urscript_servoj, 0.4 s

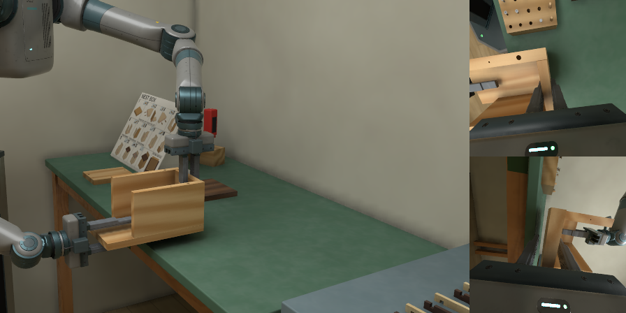R joints -23 16 -3 85 139 -45 138, 432 -205 40, 79 61 1, 0 -1 100, 46. L joints 77 -2 -109 74 82 -68 -153, 575 -104 119, -1 0 -100, 79 61 0, 17. Torso joints 882. Base. Camera 813 -1563 599, -8 97 -25, 100 9 3
servoj([-0.3950, 0.2843, -0.0442, 1.4892, 2.4211, -0.7837, 2.4083]) # right
rq_move(164) # right
servoj([1.3381, -0.0294, -1.9111, 1.2881, 1.4303, -1.1947, -2.6706]) # left
rq_move(220) # left
set_torso([0.882])
set_base([0.000, 0.000, 0.0000])

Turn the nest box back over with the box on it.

servoj([-0.3706, 0.2763, -0.0623, 1.4857, 2.4077, -0.7584, 2.4178]) # right
servoj([1.3369, -0.0216, -1.8981, 1.2847, 1.4528, -1.1957, -2.6925]) # left
rq_move(255) # left
set_base([0.000, 0.000, 0.0003])
